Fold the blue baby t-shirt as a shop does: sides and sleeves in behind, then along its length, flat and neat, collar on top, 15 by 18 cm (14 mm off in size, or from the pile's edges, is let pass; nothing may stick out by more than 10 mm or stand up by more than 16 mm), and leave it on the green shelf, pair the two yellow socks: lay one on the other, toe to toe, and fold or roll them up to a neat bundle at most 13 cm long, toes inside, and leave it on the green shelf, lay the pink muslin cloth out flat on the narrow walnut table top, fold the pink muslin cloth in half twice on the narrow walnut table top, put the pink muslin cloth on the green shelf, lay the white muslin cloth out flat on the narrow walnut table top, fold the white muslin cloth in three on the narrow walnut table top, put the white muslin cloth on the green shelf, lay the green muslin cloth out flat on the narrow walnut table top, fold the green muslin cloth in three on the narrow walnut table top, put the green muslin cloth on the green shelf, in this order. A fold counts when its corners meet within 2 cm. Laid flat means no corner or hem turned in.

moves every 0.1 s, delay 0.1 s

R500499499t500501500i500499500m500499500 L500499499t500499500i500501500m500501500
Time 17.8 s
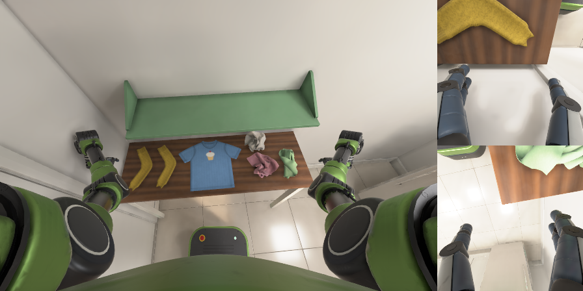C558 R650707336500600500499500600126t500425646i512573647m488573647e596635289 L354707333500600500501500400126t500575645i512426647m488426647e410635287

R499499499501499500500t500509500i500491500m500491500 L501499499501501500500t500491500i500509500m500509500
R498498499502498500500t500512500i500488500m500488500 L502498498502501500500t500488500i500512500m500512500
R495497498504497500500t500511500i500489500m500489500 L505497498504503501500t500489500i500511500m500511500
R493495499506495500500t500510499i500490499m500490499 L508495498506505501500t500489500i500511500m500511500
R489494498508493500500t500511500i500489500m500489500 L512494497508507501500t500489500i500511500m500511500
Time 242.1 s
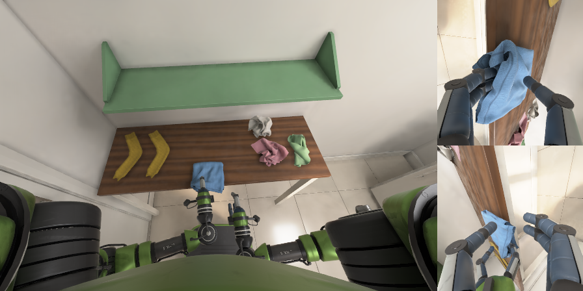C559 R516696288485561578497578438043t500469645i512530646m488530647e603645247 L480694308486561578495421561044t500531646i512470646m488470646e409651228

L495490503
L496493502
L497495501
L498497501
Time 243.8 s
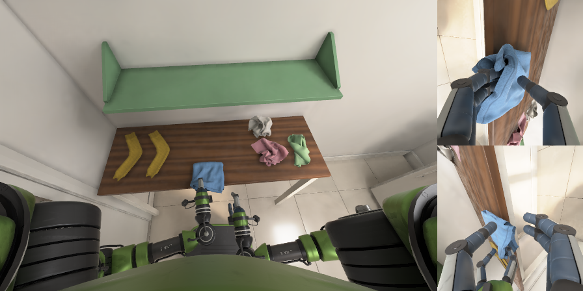C559 R516696288485561578497578438043t500469645i512530646m488530647e603645247 L478694307486561578495421561023t500520645i512479646m488480646e408650228

L500504496t500496500i500504500m500504500
Lt500496500i500504500m500504500
L500503498t500496500i500504500m500504500
Lt500496500i500504500m500504500
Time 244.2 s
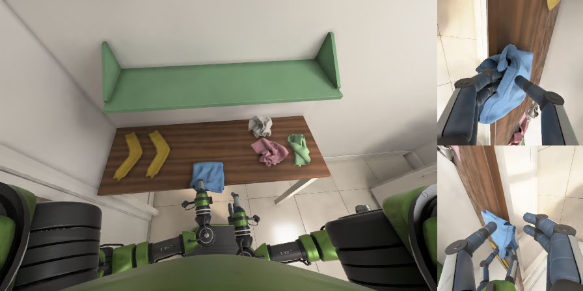C559 R516696288485561578497578438043t500469645i512530646m488530647e603645247 L478695306486561578495421561014t500515645i512483646m488484646e407650229

Lt500496500i500504500m500504500
L500500499t500496500i500504500m500504500
Lt500496500i500504500m500504500
Lt500496500i500504500m500504500
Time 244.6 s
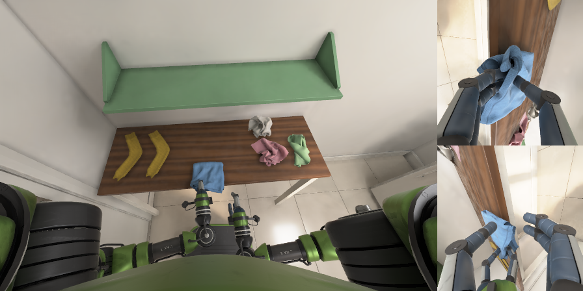C559 R516696288485561578497578438043t500469645i512530646m488530647e603645247 L478696306486561578495421561005t500510645i512488647m488489646e407650229

Lt500495500i500505500m500504500
Lt500495500i500505500m500504500
Lt500495500i500506500m500504500
Lt500494499i500506499m500505500
Lt500498499i500508499m500506500
Li500508499m500507500
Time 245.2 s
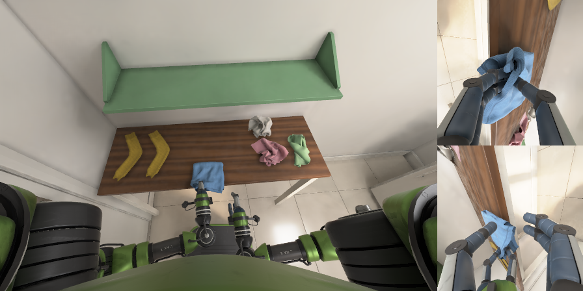C559 R516696288485561578497578438043t500469645i512530646m488530647e603645247 L478696306486561578495421561000t500508647i512491648m488491648e407650229

Li500509499m500508499
Lt500490496i500508497m500507497
Lt500481491i500514493m500513493
Lt500473485i500519488m500519489
Lt500473484i500521488m500520489
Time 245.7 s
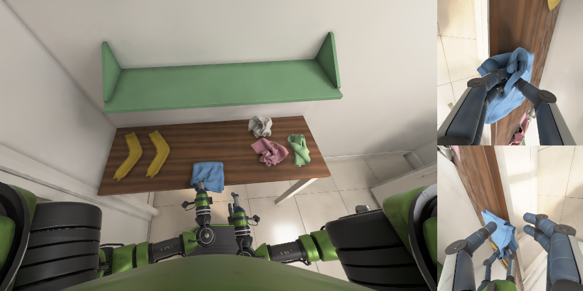C559 R516696288485561578497578438043t500469645i512530646m488530647e603645247 L478696306486561578495421561000t500507646i512494648m488495647e407650229

hold
L500500499t500474485
L500500498
L501501496
L502501495
L503502493
L504503492
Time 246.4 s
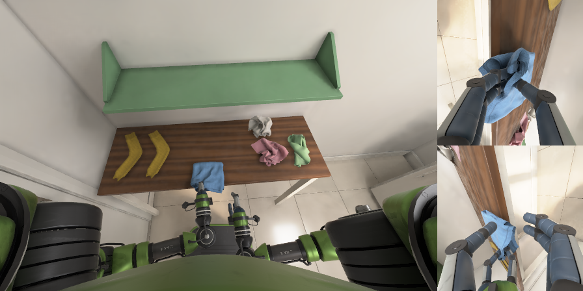C559 R516696288485561578497578438043t500469645i512530646m488530647e603645247 L479696305486561578495421561000t500507646i512494648m488495647e407650230

L505504491
L505504490
L505504491
L504503492
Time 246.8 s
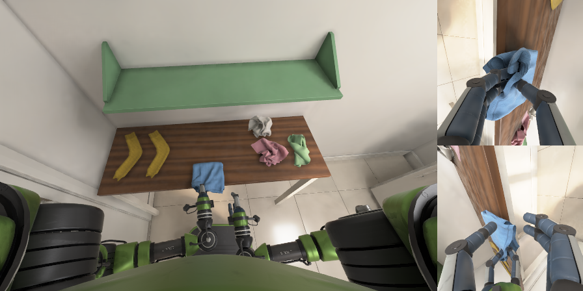C559 R516696288485561578497578438043t500469645i512530646m488530647e603645247 L480697302486561578495421561000t500507646i512494648m488495647e408651233

L503502494
L502501495
hold
hold
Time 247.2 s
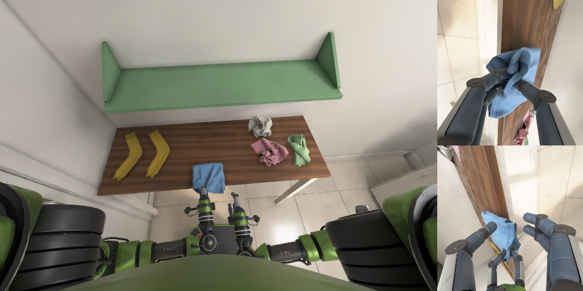C559 R516696288485561578497578438043t500469645i512530646m488530647e603645247 L481698300486561578495421561000t500507646i512494648m488495647e408651234

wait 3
Lt500481489i500514492m500513492
Lt500501497i500496498m500495498
Lt500520500i500484499m500480499
Lt500525501i500478500m500480500
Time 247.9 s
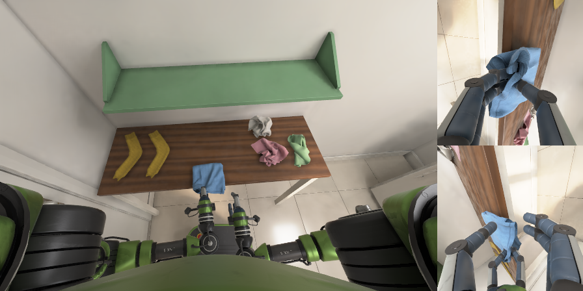C559 R516696288485561578497578438043t500469645i512530646m488530647e603645247 L481698300486561578495421561003t500510644i512490646m488490646e408651234

Lt500527501i500477500m500477501
Lt500513500i500485500m500486500
hold
Li500498500m500497500
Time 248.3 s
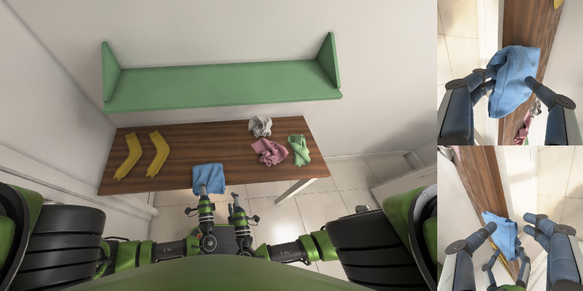C559 R516696288485561578497578438043t500469645i512530646m488530647e603645247 L481698300486561578495421561048t500534646i512469647m488469647e408651234

L500501500t500499500
hold
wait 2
L500500499
hold
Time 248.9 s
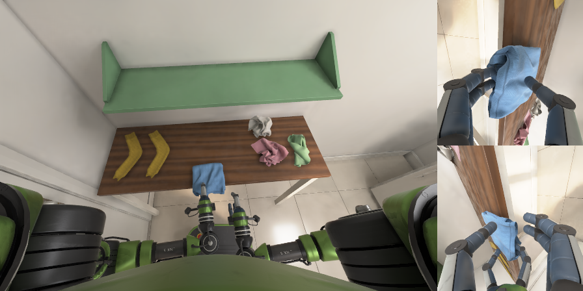C559 R516696288485561578497578438043t500469645i512530646m488530647e603645247 L481698300486561578495421561048t500533646i512468647m488468647e409651234

L500501499
hold
L500500498
L499500497
L499500494
L499500490
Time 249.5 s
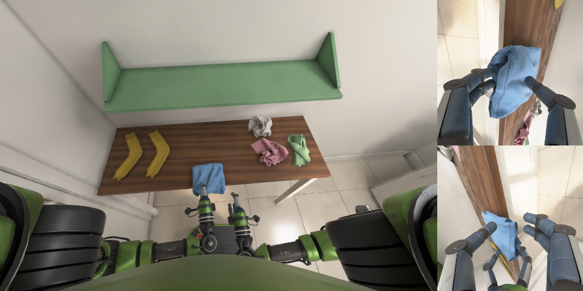C559 R516696288485561578497578438043t500469645i512530646m488530647e603645247 L481698300486561578495421561048t500533646i512468647m488468647e408651235

L499500486500500499500
L498499483500501498500
L496499480500501496500
L495498477501502495500
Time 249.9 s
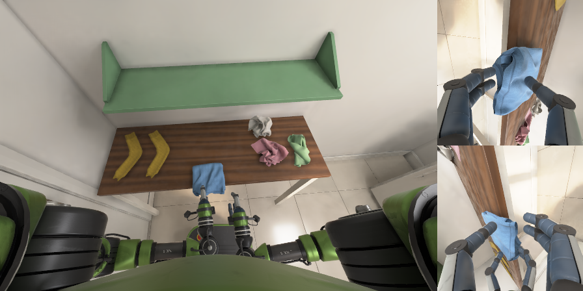C559 R516696288485561578497578438043t500469645i512530646m488530647e603645247 L481698295488561578495421561048t500533646i512468647m488468647e407651239

L494498476501503494500
L493497477501503494500
L493498480500503495500
L493497484500502496500
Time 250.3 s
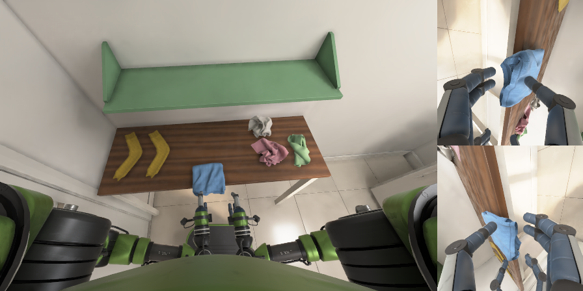C559 R516696288485561578497578438043t500469645i512530646m488530647e603645247 L479698288494561579492421560048t500533646i512468647m488468647e403649246

L494498488500501497500
L495498491500501497500
L497499494
hold
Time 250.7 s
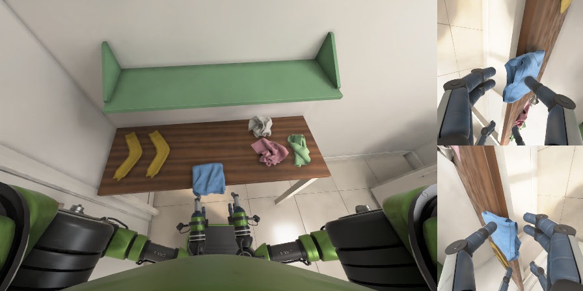C559 R516696288485561578497578438043t500469645i512530646m488530647e603645247 L477697284498561579490421561048t500533646i512468647m488468647e402648251

hold
hold
R498500499 L499500499499500500500
R496500498 L497500500
R491500497499499501500 L494500500497500499500
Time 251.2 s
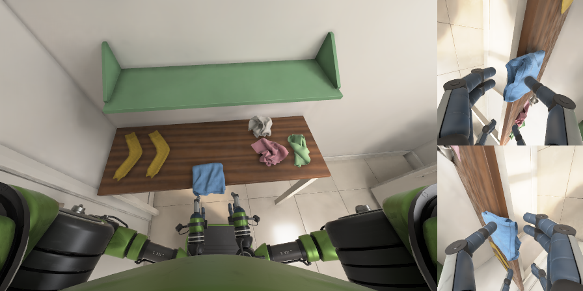C559 R515696288485561578497578438043t500469645i512530646m488530647e602645247 L477697284498562579489422561048t500533646i512468647m488468647e402648251

R487500496 L492500501496501498500
R482501496498498502500 L489501502494501497500
R477501496498498502500 L487501502493502497500
R473502497497498502500 L486501503491502496500
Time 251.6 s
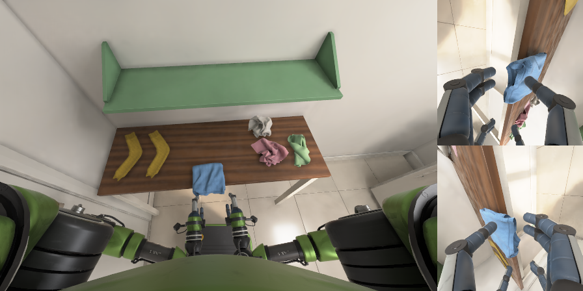C559 R511697287483562577497577437043t500469645i512530646m488530647e599647246 L475697284500565576488425565048t500533646i512468647m488468647e397645252

R470502498497498502500 L485501503490502496500
R469502500497497502500 L486501503491502495500
R467502501496497502500 L488500503492502495500
R466502505496497502500 L489500503494502496500
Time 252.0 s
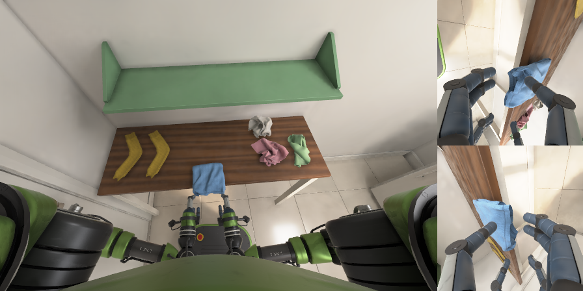C559 R502697287480564574497575434043t500469645i512530646m488530647e593650243 L470698285505572569486432572048t500533646i512468647m488468647e390640250

R465503508496497502500 L490500503495502496500
R467503512497498502500 L491500502495502496500
R470503514497498502500 L492500502495501496500
R476502516497498502500 L494500502496501496500
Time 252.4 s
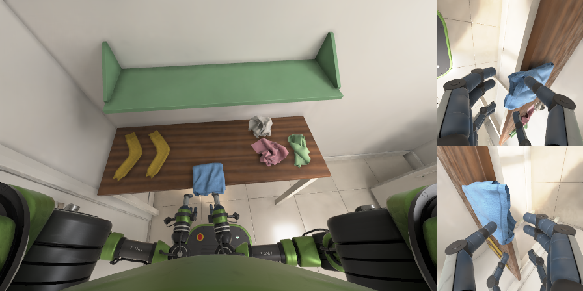C559 R491699290477567571497572431043t500469645i512530646m488530647e586653239 L467698286510576564485438577048t500533646i512468647m488468647e384636246

R481501519 L495500502497501496500
R487500521498499501500 L496501501498502497500
R491499523 L497501501498501497500
R495499523 L499501501499501498500
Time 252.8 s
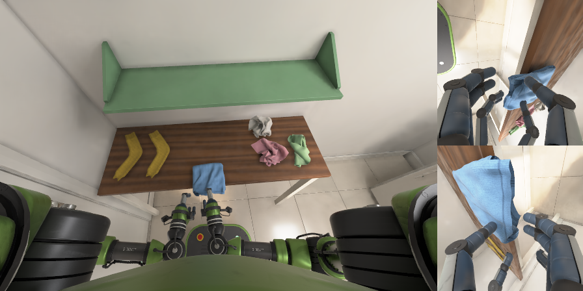C558 R489698303474568568498570429043t500469645i512530646m488530647e586653244 L470697294513578561483441579048t500533646i512468647m488468647e385633248

R497499521 L499501501499501498500
R499499516
R500500512
hold
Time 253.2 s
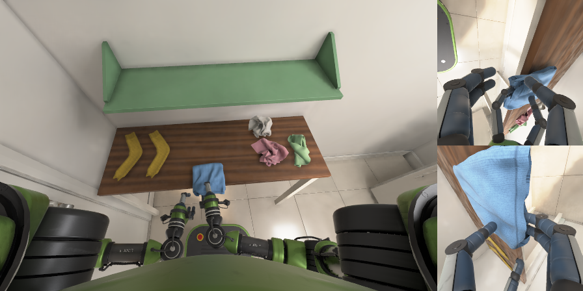C558 R487698310474569568498570429043t500469645i512530646m488530647e584654242 L469698295515578560483442580048t500533646i512468647m488468647e384632245

hold
hold
hold
R501499499t500503501i500497501m500496500
R500499497t500504501i500496501m500495500
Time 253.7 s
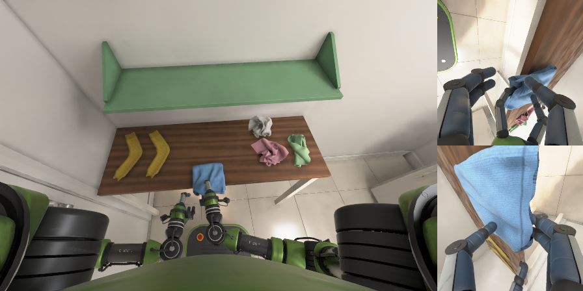C558 R487698311474568568498570429043t500469645i512530646m488529647e583654242 L469698295516578560483442580048t500533646i512468647m488468647e384632245

R500499496t500504500i500496500m500495500
R500500496t500505500i500494500m500495500
R500500496t500506500i500494500m500495500
R501500496m500495500
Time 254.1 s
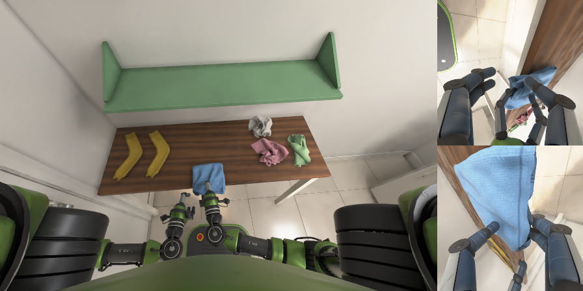C558 R487698310474568568498570429029t500476646i512523647m488522647e584654242 L469698295516578560483442580048t500533646i512468647m488468647e384632245

R501499496t500505500i500494500m500495500
R501499496t500506500i500494500m500495500
R500499496i500494500m500495500
R500500495t500505500i500494500m500495500
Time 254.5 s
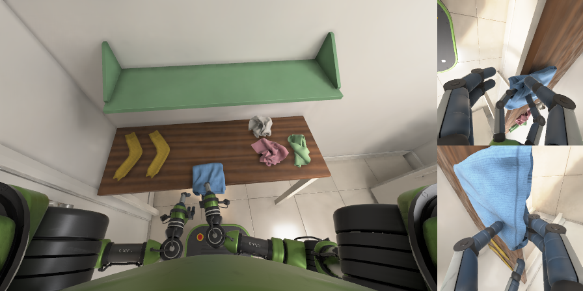C558 R487698309474568568498570429019t500482646i512517647m488518647e584654242 L469698295516578560483442580048t500533646i512468647m488468647e384632245

R500500495t500505500i500494500m500495500
R500500495t500505500i500494500m500495500
R500500496t500505500i500494500m500495500
R501499496t500506500i500494500m500495500
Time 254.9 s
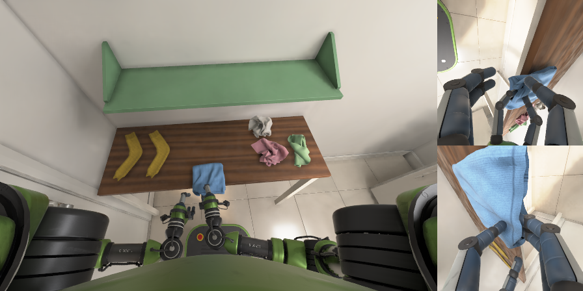C558 R487698307474568568498570429007t500487646i512511647m488512647e584654243 L469698295516578560483442580048t500533646i512468647m488468647e384632245

Rt500506500i500494500m500495500
Rt500506500i500494500m500495500
R500499499t500506500i500494500m500494500
R500497500t500506500i500494500m500494500
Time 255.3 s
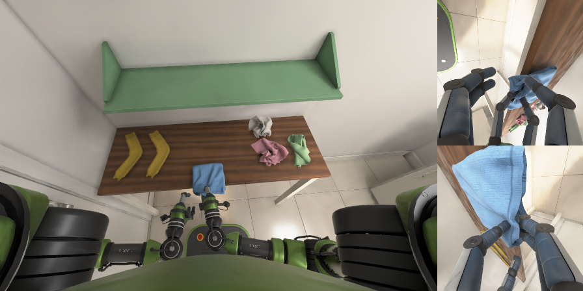C558 R487698307474568568498570429000t500493646i512505648m488507647e584654243 L469698295516578560483442580048t500533646i512468647m488468647e384632245

R500494500t500506499i500495499m500494499
R500491500t500507497i500493497m500495498
R501488501t500516492i500486493m500487494
R501486501t500524486i500480489m500481490
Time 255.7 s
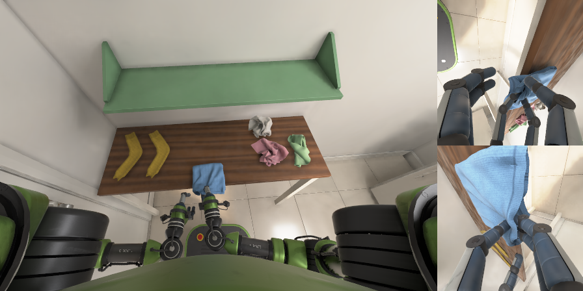C558 R487695307474568568498570429000t500494647i512504648m488506648e585653243 L469698295516578560483442580048t500533646i512468647m488468647e384632245

R501484502t500526484i500478488m500479489
R500482503
R500482504
R500483505
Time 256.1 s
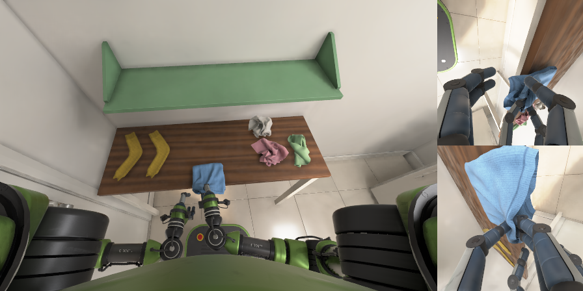C558 R487689308474569568498570429000t500495646i512503647m488505647e585653243 L469698295516578560483442580048t500533646i512468647m488468647e384632245

R500486504
R500488504
R500491503
R500493502
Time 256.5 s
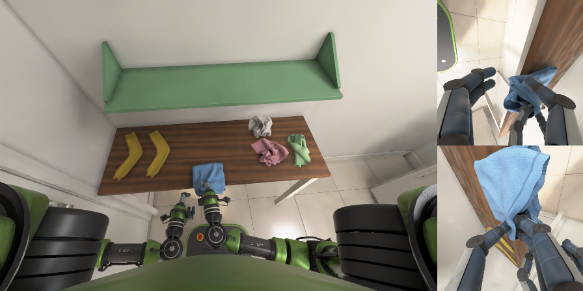C558 R487686309474568568498570429000t500495646i512503647m488505647e585653242 L469698295516578560483442580048t500533646i512468647m488468647e384632245

hold
hold
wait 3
R500502499
R500504498
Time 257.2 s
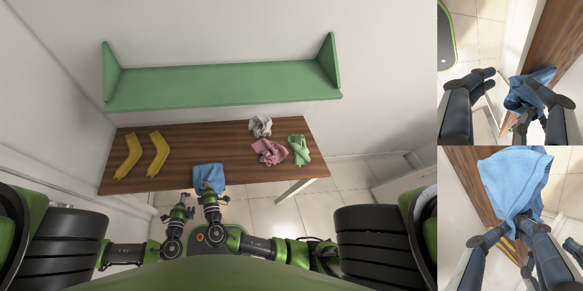C558 R487685310474568568498570429000t500495646i512503647m488505647e585653242 L469698295516578560483442580048t500533646i512468647m488468647e384632245

R500506498
R500508497
R500510497
R499512496
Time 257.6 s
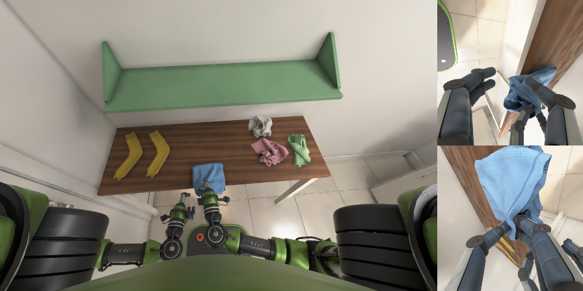C558 R486687309474568568498570429000t500495646i512503647m488505647e585653242 L469698295516578560483442580048t500533646i512468647m488468647e384632245

R499514497
R499514497
R500515498
R500514498
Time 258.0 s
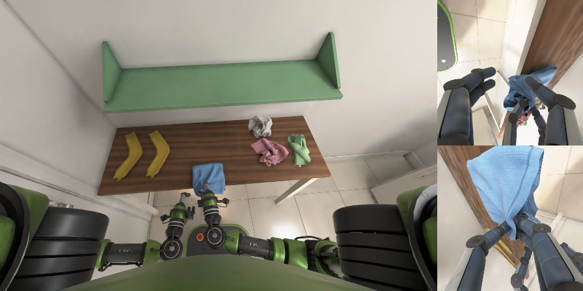C558 R486692308474568568498570429000t500495646i512503647m488505647e584654243 L469698295516578560483442580048t500533646i512468647m488468647e384632245

R500514498
R500512499
R500510499
R500507500
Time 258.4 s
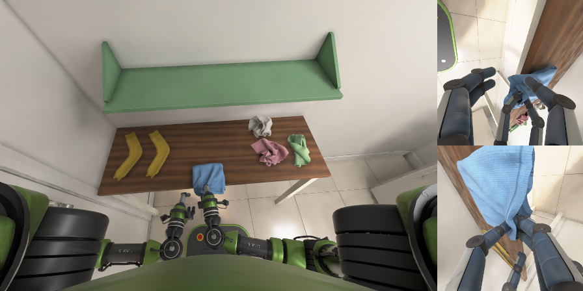C558 R486696308474568568498570429000t500495646i512503647m488505647e583654243 L469698295516578560483442580048t500533646i512468647m488468647e384632245

R500504500
hold
R501501499
hold
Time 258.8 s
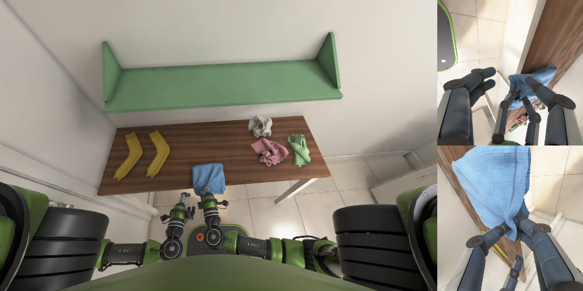C558 R486698308474568568498570429000t500495646i512503647m488505647e583654243 L469698295516578560483442580048t500533646i512468647m488468647e384632245

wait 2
Rt500524486m500480490 Lt500504500i500496500m500496500
Rt500511493i500492495m500492495 Lt500506500i500494500m500495500
Rt500487499i500511499m500515499 Lm500495500
Rt500474500i500532500m500531500
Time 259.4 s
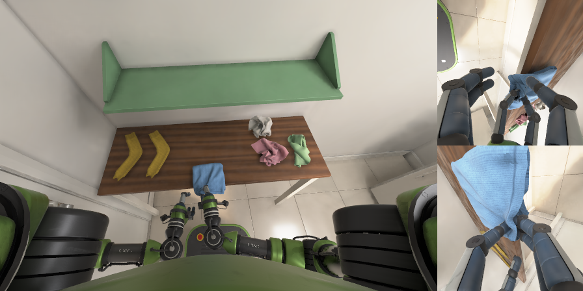C558 R486698308474568568498570429000t500494645i512504646m488507646e583654243 L469698295516578560483442580057t500537646i512464647m488464647e384632245

Rt500466500i500534500m500531500
Rt500473500i500526500m500524500
R500500500t500486499i500514499m500510499
Rt500496500i500505500
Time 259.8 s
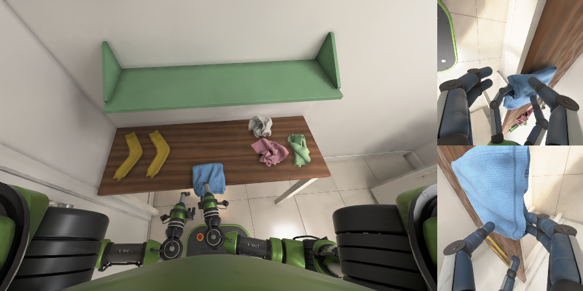C558 R486698308474568568498570429059t500461645i512537647m488537647e583654243 L469698295516578560483442580059t500539646i512463647m488463647e384632245

Ri500502500
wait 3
R501500500
hold
R501501499
hold
hold
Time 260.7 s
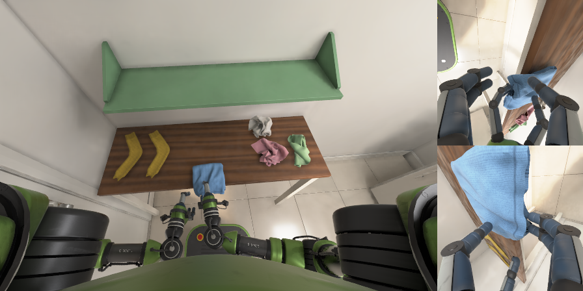C558 R486698308474568568498570429059t500461645i512537647m488537646e583654243 L469698295516578560483442580059t500539646i512463647m488463647e384632245

R501500498
R501500495
R501500491
R502500487
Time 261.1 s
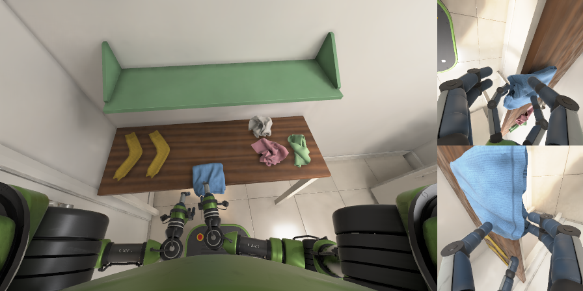C558 R486698307474568568498570429059t500461645i512537647m488537646e583654243 L469698295516578560483442580059t500539646i512463647m488463647e384632245

R503500482
R506500479
R509501474500501499500 L503501499501499502500
R514502472500502498500 L505502499502498503500
